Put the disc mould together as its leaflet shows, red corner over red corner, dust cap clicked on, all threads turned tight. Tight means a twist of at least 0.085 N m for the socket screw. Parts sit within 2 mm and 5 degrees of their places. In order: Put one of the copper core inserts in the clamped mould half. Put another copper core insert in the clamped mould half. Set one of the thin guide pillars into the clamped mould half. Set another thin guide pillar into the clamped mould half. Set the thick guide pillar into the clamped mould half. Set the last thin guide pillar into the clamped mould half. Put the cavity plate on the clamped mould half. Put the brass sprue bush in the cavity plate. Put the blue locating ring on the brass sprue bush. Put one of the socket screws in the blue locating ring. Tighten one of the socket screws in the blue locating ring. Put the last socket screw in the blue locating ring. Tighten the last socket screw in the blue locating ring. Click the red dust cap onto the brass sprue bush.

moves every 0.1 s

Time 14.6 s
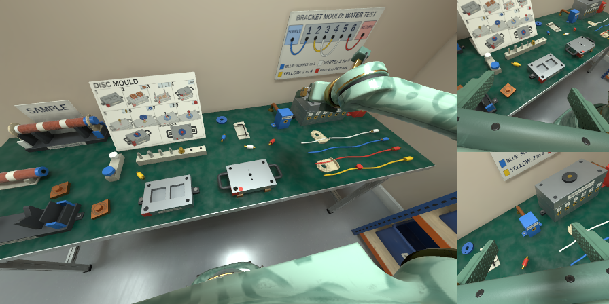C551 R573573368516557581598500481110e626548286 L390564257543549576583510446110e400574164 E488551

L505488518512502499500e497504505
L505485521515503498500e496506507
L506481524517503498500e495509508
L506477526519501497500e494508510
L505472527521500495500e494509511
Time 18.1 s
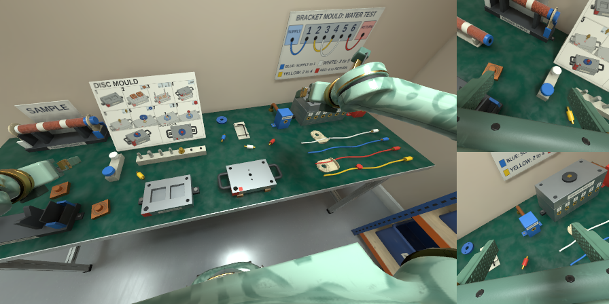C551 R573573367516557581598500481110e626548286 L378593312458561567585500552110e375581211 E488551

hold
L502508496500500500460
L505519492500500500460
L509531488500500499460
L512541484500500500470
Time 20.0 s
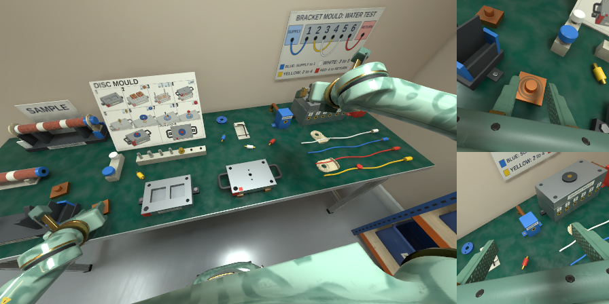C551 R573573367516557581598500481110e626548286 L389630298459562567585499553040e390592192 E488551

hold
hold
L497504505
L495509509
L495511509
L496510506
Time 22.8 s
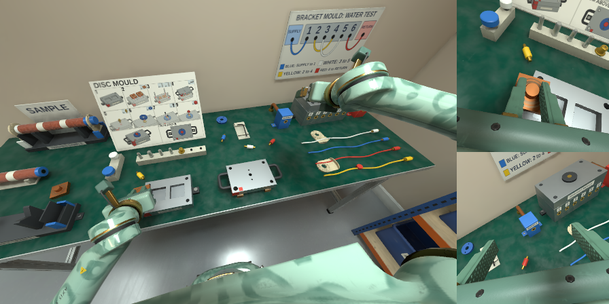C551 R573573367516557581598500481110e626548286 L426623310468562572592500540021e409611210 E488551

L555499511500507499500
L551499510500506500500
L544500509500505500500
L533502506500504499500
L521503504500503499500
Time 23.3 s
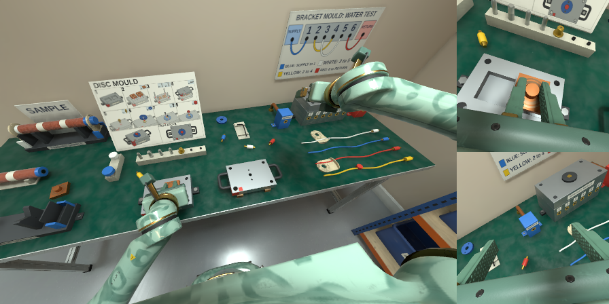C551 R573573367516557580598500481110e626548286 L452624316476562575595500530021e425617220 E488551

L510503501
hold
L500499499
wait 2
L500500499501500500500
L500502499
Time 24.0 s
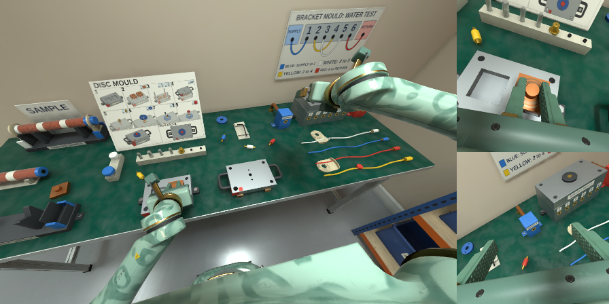C551 R573573367516557581598500481110e626548286 L453625316477562575595499530021e426617220 E488551

L499504499501500501500
L500504500
L500503500
L500502499
L500502499
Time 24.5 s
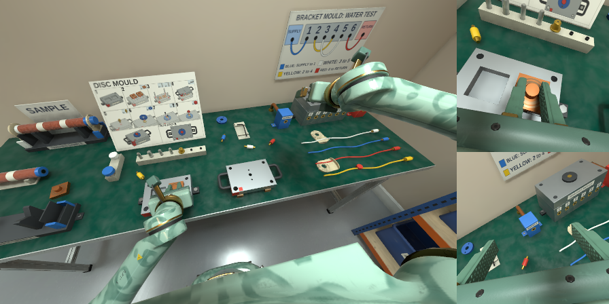C551 R573573367516557581598500481110e626548286 L453627316477561576595500530021e425617220 E488551

L500502499
L500503499
L500504500
L500504500
L500504500
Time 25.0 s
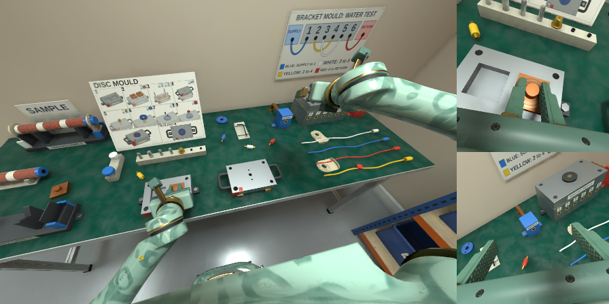C551 R573573367516557581598500481110e626548286 L453629316477561576595500530021e424617219 E488551

L500504500
L500504500
L499503500
hold
hold
hold
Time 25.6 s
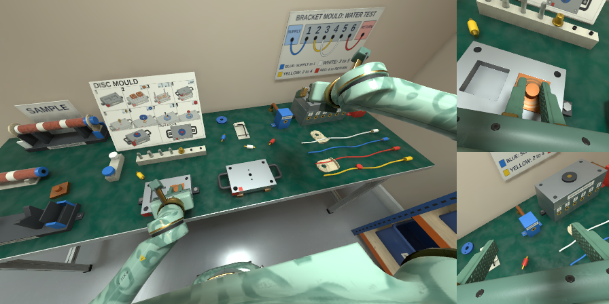C551 R573573367516557581598500481110e626548286 L453631316477561576595500530021e423617219 E488551

L499501500500500500519
L499500500
hold
hold
hold
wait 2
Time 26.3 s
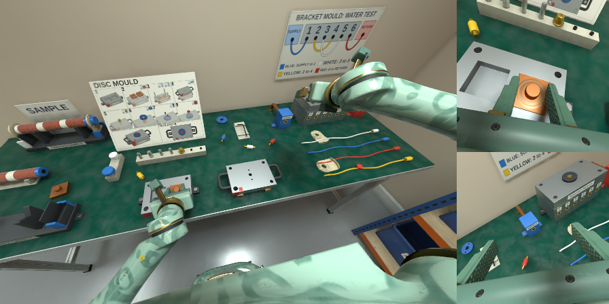C551 R573573367516557581598500481110e626548286 L453631316477561576595500530040e423617219 E488551

L500489499
L497480500500499500500
L479481501499492499500
L458486502499483499500
L445493502499478499500
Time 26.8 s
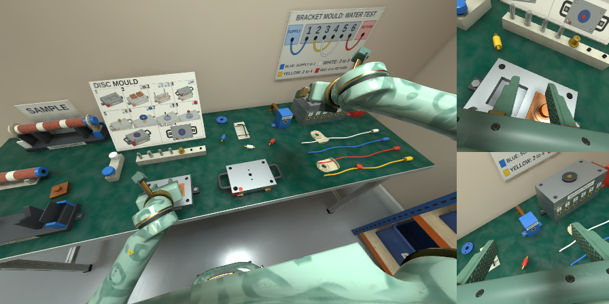C551 R573573367516557581598500481110e626548286 L444624317468562572591499541040e426617220 E488551

L438498502499475498500
L436500502499474498500
L434500501499472498500
L434500500499472498500
L435500500499473498500
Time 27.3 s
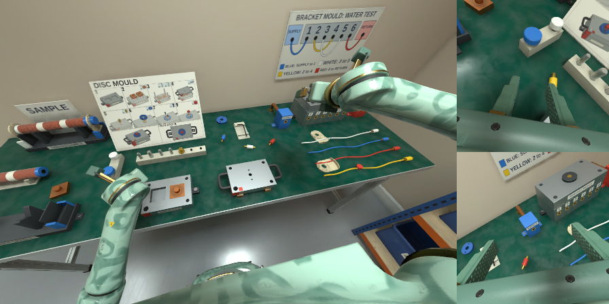C551 R573573367516557581598500481110e626548286 L406623318440566545557496582040e430618227 E488551

L435500501499473498500
L436500500499473499500
L438499500499473499500
L438499500499473498500
L437499500499473498500
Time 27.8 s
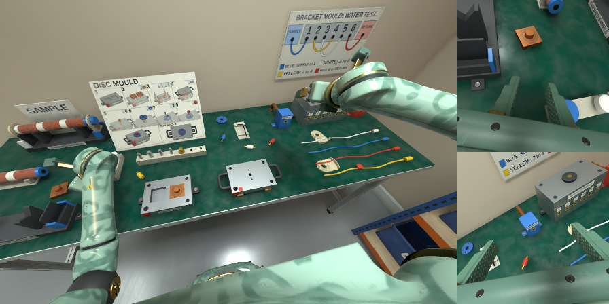C551 R573573367516557581598500481110e626548286 L374624319429569513515497599040e428613246 E488551

L440500500499474498500
L444499500499475498500
L447499500499476498500
L457504500500481499500
L469510500500486500500
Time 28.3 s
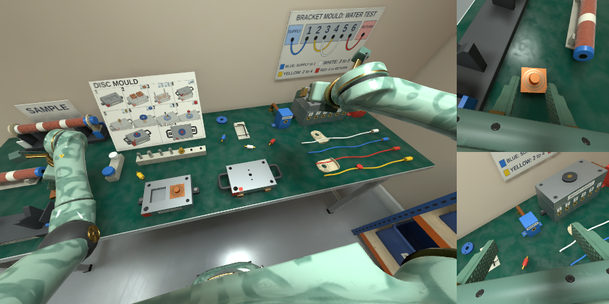C551 R573573367516557581598500481110e626548286 L343626319434572478468500595040e415598267 E488551

L482514500500492500500
L492514500
L498509500
L499502500501500500500
hold
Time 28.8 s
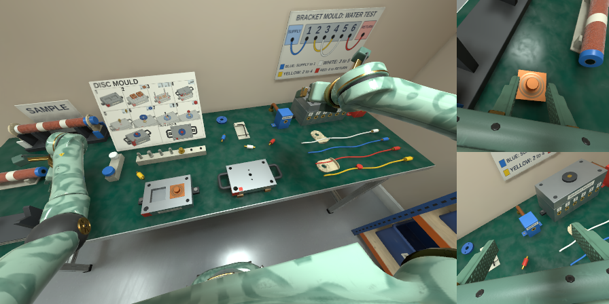C551 R573573367516557581598500481110e626548286 L340630319435572475464500593040e411594270 E488551

L500499500500500500500
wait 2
L495504498
L491509496500499500500
L491509496
L494509497
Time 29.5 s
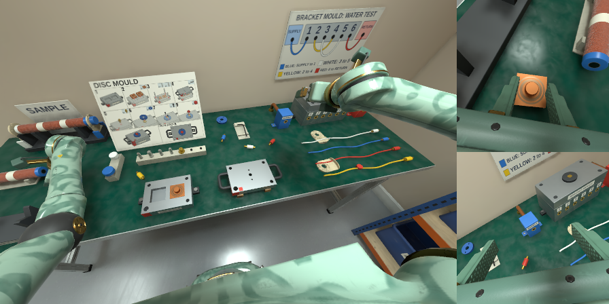C551 R573573367516557581598500481110e626548286 L337633319435572474463500593040e409592270 E488551

L497508498
L499506499
L499503500
hold
hold
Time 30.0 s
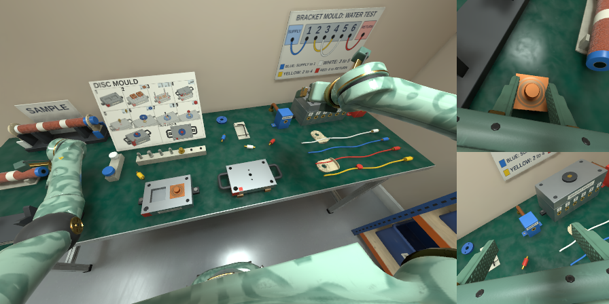C551 R573573367516557581598500481110e626548286 L336636318435572474463500593040e408592270 E488551

L501499500501500500460
hold
L500500499500500500500
hold
hold
hold
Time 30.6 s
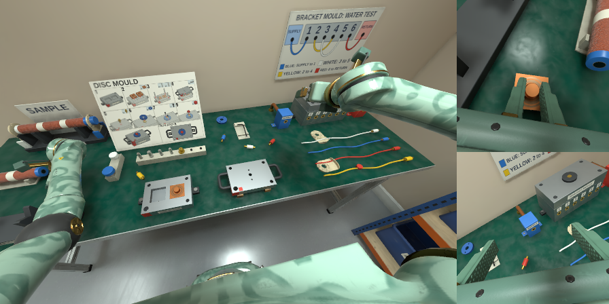C551 R573573367516557581598500481110e626548286 L336636318435572475463499593021e408592269 E488551

L500490499
L502478500500501500500
L511467501500506500500
L524465499500513500500
L540477498500522501500
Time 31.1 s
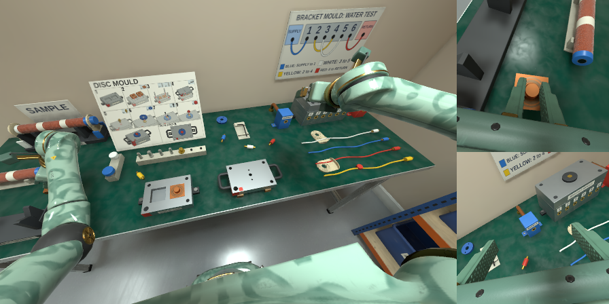C551 R573573367516557580598500481110e626548286 L344623318433572485477499597021e413598266 E488551

L552491497500528501500
L558498497499531501500
L560499498499532500500
L561500499500533500500
L560500499500532500500
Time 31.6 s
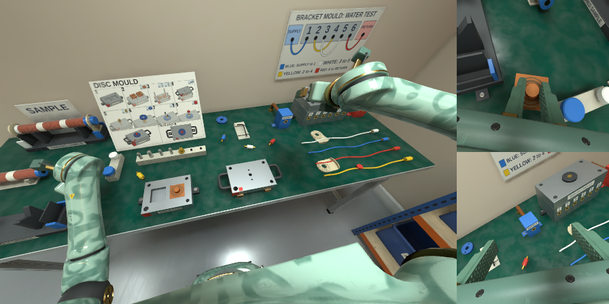C551 R573573367516557580598500481110e626548286 L376623317435572525536499593021e425614242 E488551

L562500498500533500500
L563499498500533500500
L564499497500533500500
L564500497500532499500
L563500497500532499500
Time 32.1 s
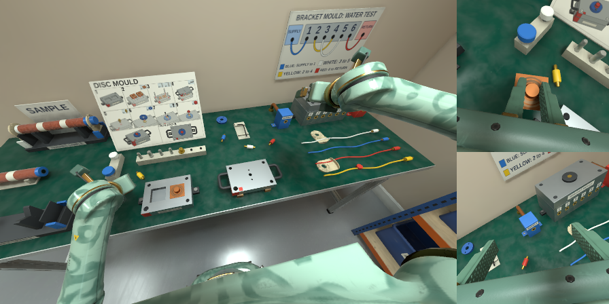C551 R573573367516557581598500481110e626548286 L407622315458572555579500561021e425617221 E488551

L563500496500532499500
L560500496500530499500
L552501496500526500500
L537505497500518500500
L520508498500510499500
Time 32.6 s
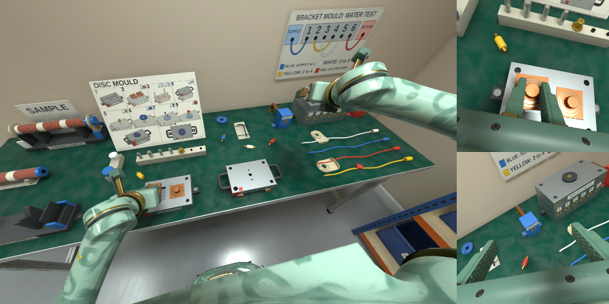C551 R573573367516557581598500481110e626548286 L436624313490572569599500515021e417615214 E488551

L509506499500505499500
hold
hold
L500499499
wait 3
L501501500
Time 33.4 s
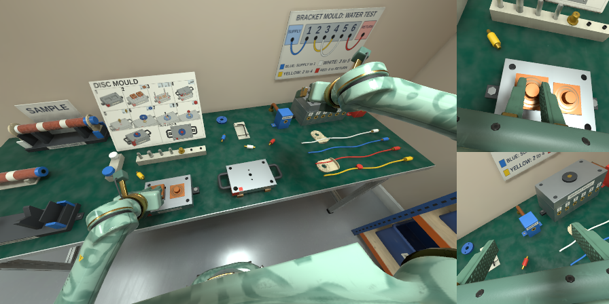C551 R573573367516557581598500481110e626548286 L437626313492572569599499512021e416614213 E488551

L501503500501501500500
L500503499
L500503499
L500503499
L500502499
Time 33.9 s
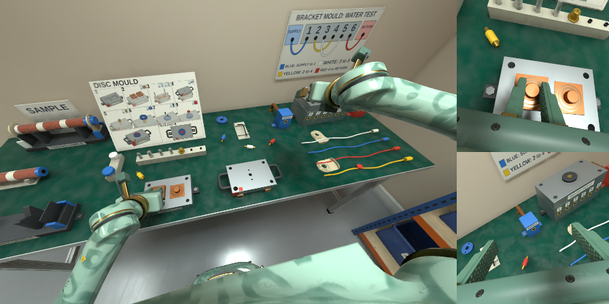C551 R573573367516557581598500481110e626548286 L437628313492572569599499512021e414613212 E488551

L500503499
L500504499e503501497
L500504499e503501497
L500504500e501500498
L500504500e499499498
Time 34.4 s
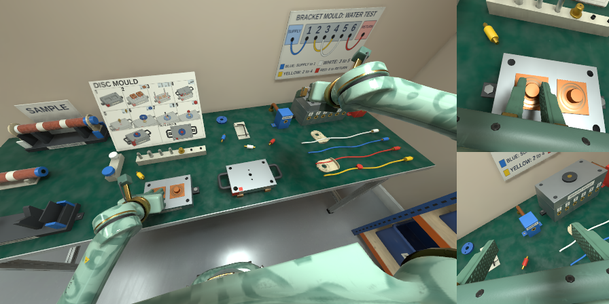C551 R573573367516557581598500481110e626548286 L437631313492572569599499512021e415614211 E488551

L500503499e499499498
L500501499e499499499
L500501499
hold
hold
L500501500500500500519
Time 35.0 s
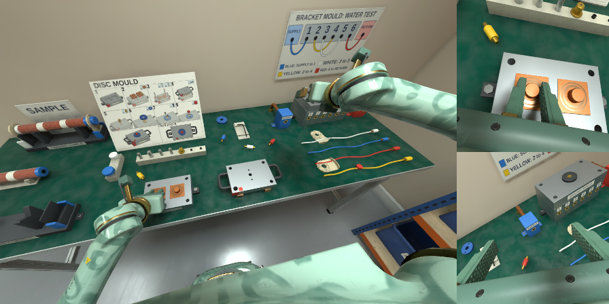C551 R573573367516557581598500481110e626548286 L437631313492571570599500512021e414613210 E488551

L500500500
L500499500
hold
hold
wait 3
L500490500
